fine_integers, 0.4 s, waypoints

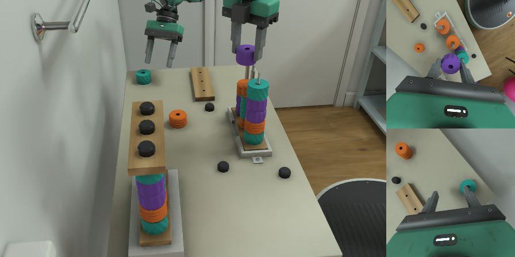R 802 -205 73, 20 53 -83, 93 -36 -1, 64. L 560 88 247, 0 0 -100, -79 62 0, 47. Base. Camera 645 881 616, 4 -80 -59, -100 -4 -2
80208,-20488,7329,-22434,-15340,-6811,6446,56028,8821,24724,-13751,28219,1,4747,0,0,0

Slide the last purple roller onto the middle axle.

85022,-21991,6820,-23054,-15196,-6631,6446,56029,8880,24710,-13754,28227,-2,3783,-8,3,-2
